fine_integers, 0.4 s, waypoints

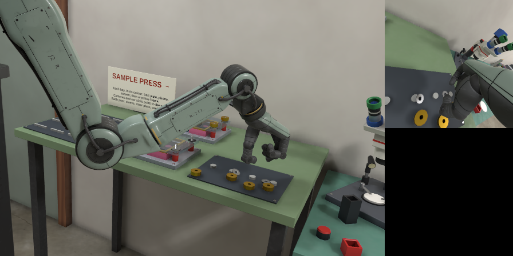R 438 -467 52, 0 0 -100, 72 -70 0, 19, tips 22 30 128, 23 83 131, 8 52 89, -13 48 80. Camera -491 -542 431, 91 27 -31, 31 -95 8
43759,-46671,5248,28942,12216,66,1854,2241,2973,12833,2265,8263,13059,807,5211,8931,-1345,4846,7951

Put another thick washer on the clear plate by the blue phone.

43716,-48996,3639,29131,11362,9,1828,2249,3049,12829,2311,8345,13067,810,5213,8879,-1343,4846,7961
